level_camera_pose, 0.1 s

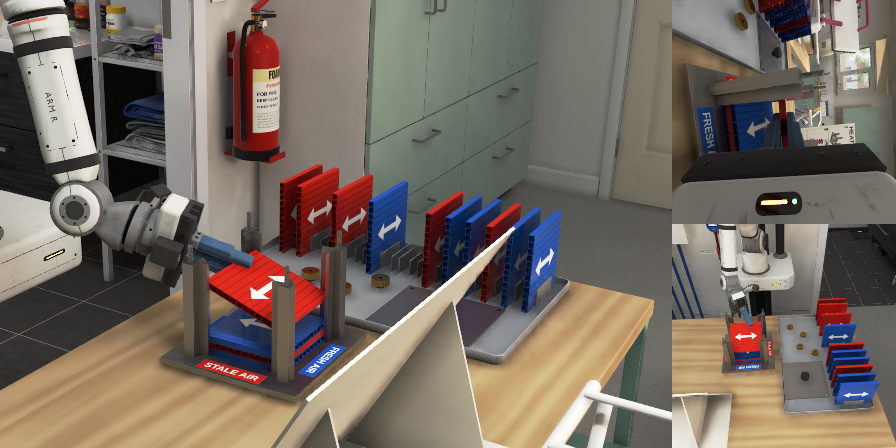R -109 535 1265, 95 31 -10, 29 -94 -15, 8. Base. Camera 643, 1 35 94, 100 -3 0
R473634566595531490529406485008 B500500500

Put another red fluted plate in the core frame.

R473639566595531490529405485005
